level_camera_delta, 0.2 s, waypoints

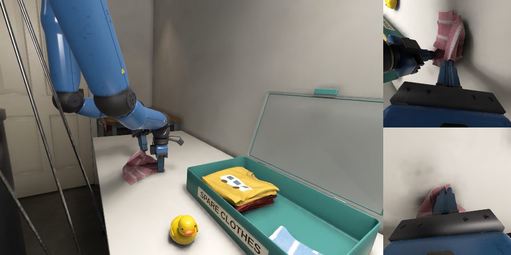R -119 375 755, 1 100 1, 28 1 -96, 3. L -212 307 825, 29 82 -50, -68 54 49, 2. Base. Camera 1169, 1 22 97, 100 -6 0

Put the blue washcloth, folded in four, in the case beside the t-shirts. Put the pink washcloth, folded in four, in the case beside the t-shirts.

R500502498500500500503 L500500501501500500502 B500500500
